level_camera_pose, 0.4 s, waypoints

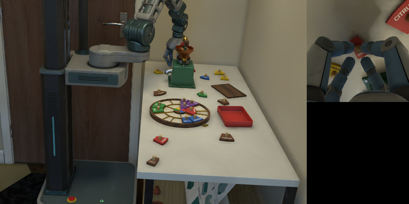R 159 737 2250, -6 100 4, 37 6 -93, 23, tips 0 -21 158, 21 0 157, 0 21 157, -21 0 157. Base. Camera 783, 2 40 92, 100 -6 0
R540684812494600504537506407023t500500500i500500500m500500500r500500500 B500500500

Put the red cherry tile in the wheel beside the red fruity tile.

R540688813495600504537506407011t500507500i494500500m500495500r506500500
